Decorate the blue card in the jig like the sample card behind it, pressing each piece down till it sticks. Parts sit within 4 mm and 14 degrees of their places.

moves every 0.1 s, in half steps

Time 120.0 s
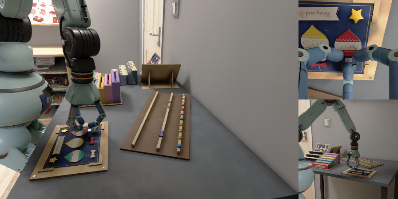C524 R448575372491600498530505595020t500483633i515509632m483509634e422441407

R529454517502490499500
R546452528502484499500
R562454535503480498500
R575468545503478498500
R585484549502478496500
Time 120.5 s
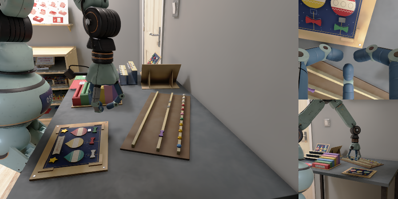C524 R462565379493600498515503599019t500483633i515509632m484509633e421437415

R588496551502478496500
R591502552502478496500
R589506553502480496500
R589506553502478496500
R589508553502478496500
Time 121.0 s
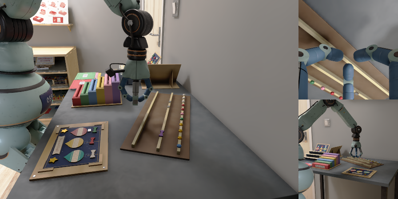C524 R488565395496600499493501600019t500483633i515509632m484509633e431444421

R591508552502478496500
R592506553502478496500
R589506553502478496500
R578508546502482496500
R567506539502484496500
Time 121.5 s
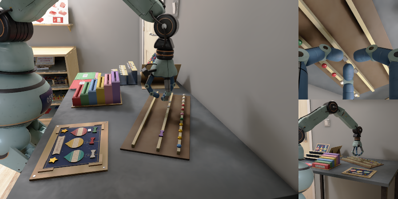C524 R512567408498600500474500597019t500483633i515509632m484509633e442457426

R550504530501488497500
R534502521501492497500
R518502510501496497500
hold
hold
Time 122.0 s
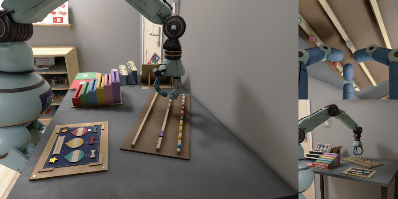C524 R518568412500600500469500595019t500483633i515509632m484509633e445462428

hold
R500520500t500498500i502500501m499500500
R500540500
R500542500i502500500
R500532500
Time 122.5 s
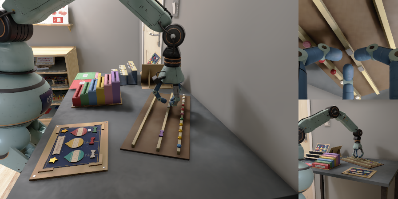C524 R518575411500600500469500595022t500481633i516509633m484509633e447465428

R499522498
R499516498
R500512500
R500508500
R500504500
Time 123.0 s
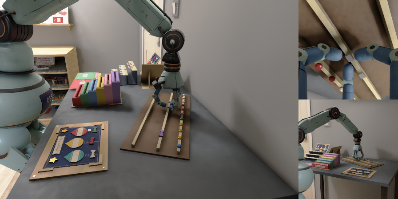C524 R518578411500600500469500595022t500481633i517509632m484509633e448468427

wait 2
R501500502t500506499i496498500m505497499
hold
Rt500505500i496498500m505497499
Rt500504500i496498500m505498500
Rt500504500i496498500m504498500
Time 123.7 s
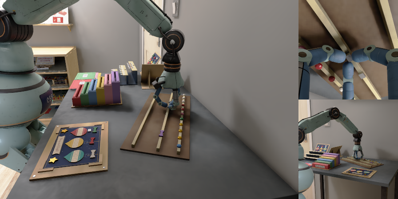C524 R518578412500600500469500595011t500487632i512507632m489506632e448468428

Rt500501500i496498500m502499500
Ri499500499
Rt500503498i495497496m505497496
R500500500
R500496500
R500490500t500504498m506497497
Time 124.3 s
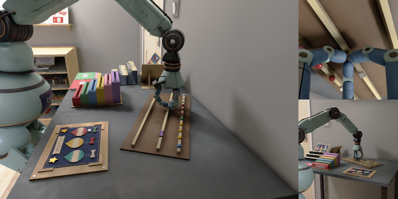C524 R518578412500600500469500595008t500488633i511506632m490505633e448468428

R500480500t500504497i495497497m506497496
R497472499500502500500t500505497m507496496
R486464490500518500500i493496496m507496495
R473458476499536498500t500506496i493496495m508496494
R459456464501554497500
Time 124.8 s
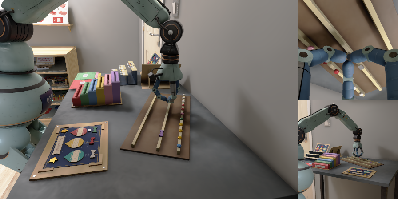C524 R516570409501600500482501598008t500488633i511506633m490505633e444461427

R447458457503566498500
R440470450503574498500m509495494
R438482447502576499500t500507495i491495494m510495493
R437492448502574499500t500508495i490494493m511494492
R436500446503576498500t500508494i490494492m511494491
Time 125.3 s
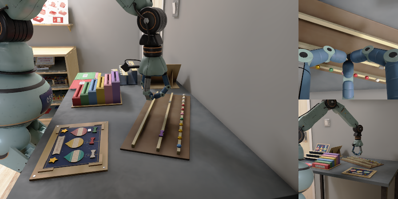C524 R500563396504600500547498588008t500488633i511506633m490505633e434448422

R436504446503576498500
R436506446504576500500
R436508446504576500500
R434508444506576499500
R434508444506576499500
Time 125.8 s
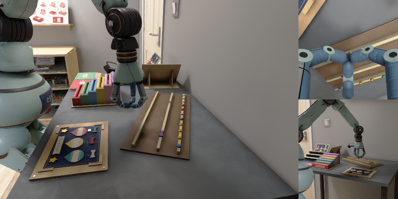C524 R482565382507600501593493535008t500488633i511506633m490505633e426442415

R436508446506574499500
R436510446506574499500
R436512446506576499500
R437516448506576499500
R438518449507574500500
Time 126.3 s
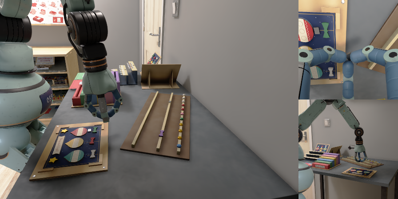C524 R465568367510599502593491465008t500488633i511506633m490505633e420440407

R444518455507566500500
R452518461506556499500
R465514470504542500500
R478510480503528501500t500506496i493495495m508495494
R489504490500514500500
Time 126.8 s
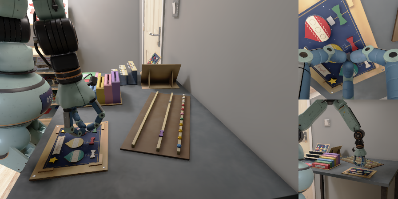C524 R453572358512599502567494426008t500488633i511506633m490505633e416441400

R496502498500504500500
hold
hold
R500516500
R498532501500498500500
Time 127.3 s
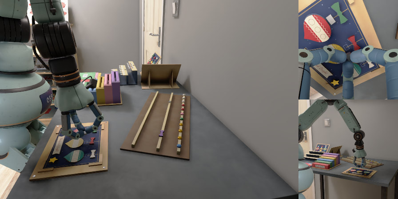C524 R452574358512599502565494425008t500488633i511506633m490505633e417441399

R498534501
R500528500
R500522500
R500514500
R500508500
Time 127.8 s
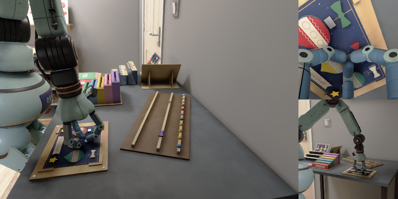C524 R452580358512599502566494425008t500488633i511506633m490505633e420446396

R500504500
Rt500507495m509495493
Rt500508494i491494493m510494492
Ri490493493m511493492
hold
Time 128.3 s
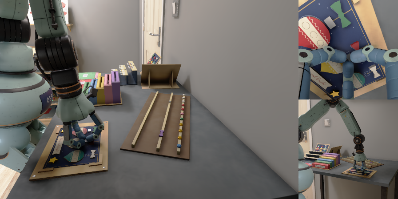C524 R452580358512599502566494425008t500488633i511506633m490505633e420446396

Rt500506496i493495495m508495494
Rt500502498i497498498m503498498
R500502500t500499500i501501500m499501500
Rt500497500i503502500m497502500
Rt500494500i505503500m495503500
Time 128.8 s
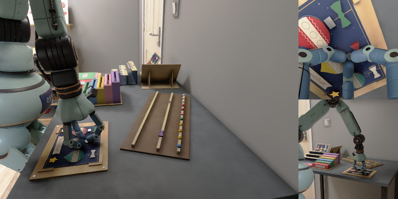C524 R452580358512599502566494425009t500488632i511507633m490506632e420446396

R500500500i504502500
R500498500m496502501
R500494500
R497490499499500503500
R490490499497500514500
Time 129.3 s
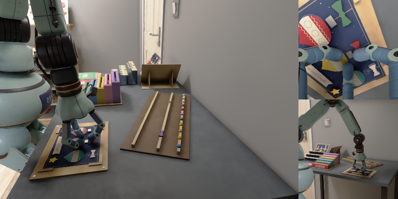C524 R452579358510600502566495425019t500482632i515509633m485508633e419445397

R482492497495500527500
R488498496494500528500t500501500
R496506498494500525500
R500512500
R500514500
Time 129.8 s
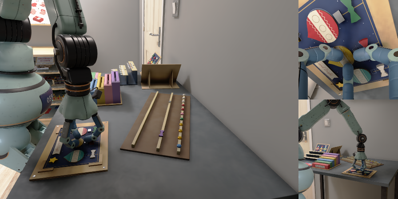C524 R449580357491600498566504425018t500483632i515508632m485508633e423447398

R500510500
hold
Ri501501502
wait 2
R498500501i502502503
R498492501
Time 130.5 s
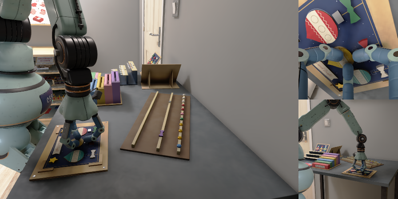C524 R449580357491600498566504425018t500483632i515508632m485508633e423448398

R500480500i502502503
R503470501500502500500i501501501
R512460511500510500500i500500499
R526452526499520498500i499499499
R545448542496532498500
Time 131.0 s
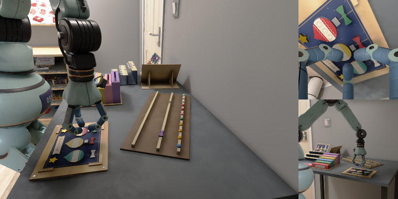C524 R452571360492600498560503420019t500483632i516509633m485508633e421443403

R558452556496542498500
R569466565498544497500
R577480570500546496500
R582492574500546496500
R580502575498546497500
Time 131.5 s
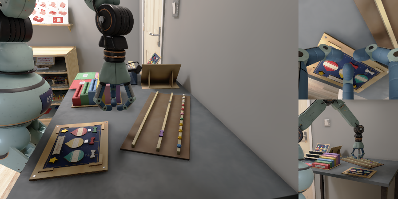C524 R473563379494600498520499402018t500483632i515509633m485508633e424441414

R578506576498546497500
R577506574500546496500
R580506575500544496500
R579508573500544496500
R580508575500546496500
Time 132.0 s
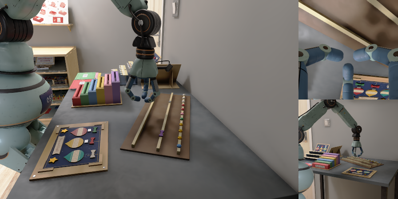C524 R493565397496600498482498402018t500483632i515509633m485508633e434447423

R579508573500546496500
R577508574501544494500
R576506573501542494500
R570506567501540497500
R558506556501534497500
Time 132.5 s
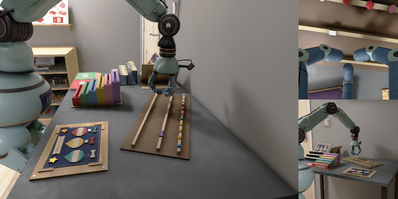C524 R515567418498600499442499419018t500483632i515509633m485508633e443458431

R544506541501526497500
R530504529501518497500
R514502515
R505500504
hold
hold
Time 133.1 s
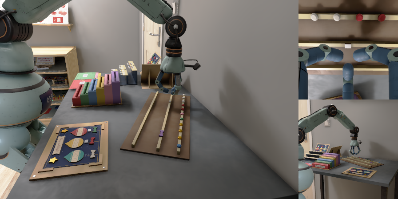C524 R521568423500600500434500425018t500483632i515509633m485508633e446463434

R500520500t500498500i502501500m498501500
R500540500
R501542502
R501532502
R500522500
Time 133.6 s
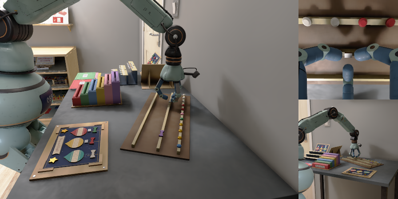C524 R521576423500600500434500425022t500481632i517510633m483509633e449467433

R498516501
R500510500
R500508500
R500506500
hold
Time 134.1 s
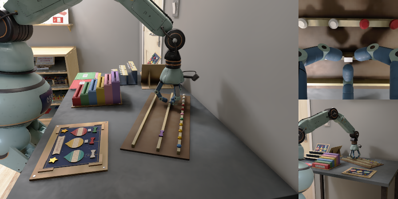C524 R521578423500600500434500425023t500481632i517510633m483509633e449468433

R500500500
hold
Rt500505500i495497500m505498500
hold
Rt500505500m505497500
Rt500504500i495497499m505497499
Rt500504500i495497499m505497499
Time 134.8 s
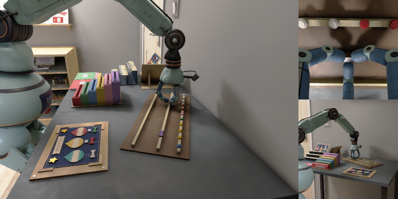C524 R521578423500600500434500425011t500487632i512507633m489507633e449468433

Rt500504500i495497500m505497500
Rt500501499i498499498m502499498
Rt500502497i495497496m505497496
Rt500502497i495497495
hold
Rt500503498
Rt500504498i494497496m505497496
Ri493497495m506497495
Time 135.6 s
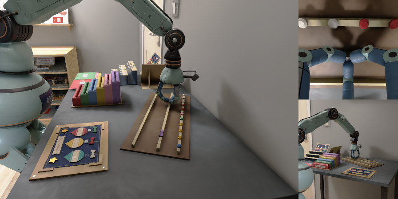C524 R521578423500600500434500425008t500488632i511506633m490506632e449468433

hold
R500496500t500505496i492496494m508496494
R500490500
R500480500t500506496i491495493m509495494
R499472498500498500500t500507496i490495493m510494493
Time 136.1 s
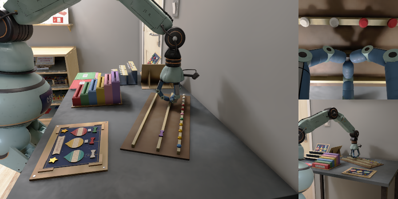C524 R521576423500600500434500425008t500488632i511506632m490506632e449467433

R491466489500482500500
R482464478500464500500t500507495i489495492m510494492
R473460465501444497500t500505497i492496495m507496495
R465462456501432497500t500505496i491496494m508495494
R460468447499428498500t500506496i490495493m509495493
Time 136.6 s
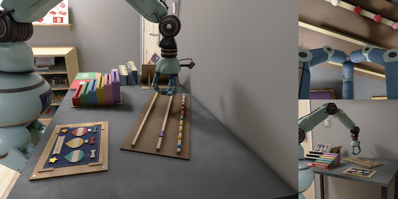C524 R515566416502600500467501406008t500488632i511506633m490506632e443457431

R458478444499426498500t500507495i489495492m510494492
R455486443499424498500
R454494441499426498500
R453498440497426499500
R453500440496424498500
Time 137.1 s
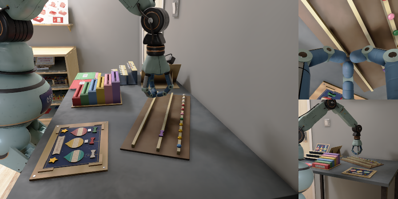C524 R503563401504600501535499406008t500488632i510506633m490506632e435449424

R453502440498424497500
R453504440496426498500
R452504438496424498500
R452506438496424498500
R452506438496426498500
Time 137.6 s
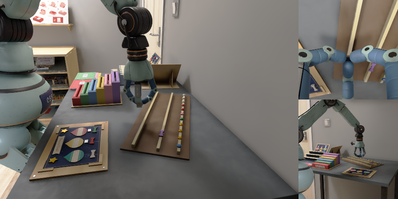C524 R490564384506600501587495452008t500488632i510506633m490506632e430445416

R452504438495426496500
R452504438493426497500
R453506440493426497500
R453508440493426497500
R452508438493424497500
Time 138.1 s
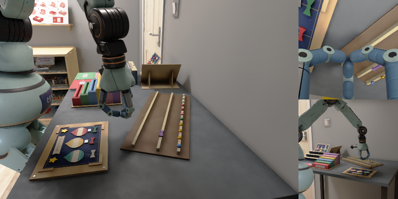C524 R477565368509600501598491519008t500488632i510506633m490506632e424443408

R453510440493426497500
R454512441493426497500
R454514441493426497500
R454518441491426496500
R458518448491432496500
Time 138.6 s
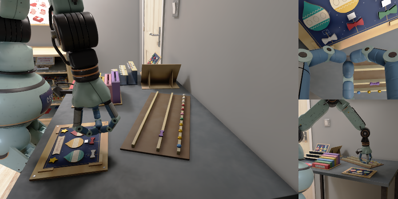C524 R464569352511599502563492577008t500488632i510506633m490506632e420445398

R465516458493444497500
R474512469494458499500
R483508477497470499500
R493504488497484499500t500506496i491496493m508495494
Rt500505497i492497495m507496495
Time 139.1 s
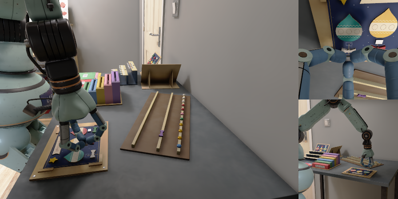C524 R458572344512599502533494594008t500488632i510506633m490506632e418447392

hold
hold
R499516503
R498532504
R499534503
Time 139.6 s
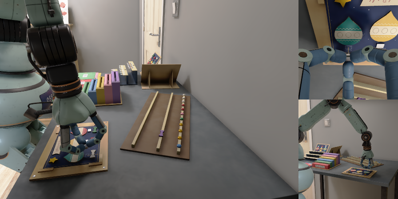C524 R457575344512599502532495595008t500488632i510506633m490506632e419449392

R499528503
R498522501
R500514500
R500508500
hold
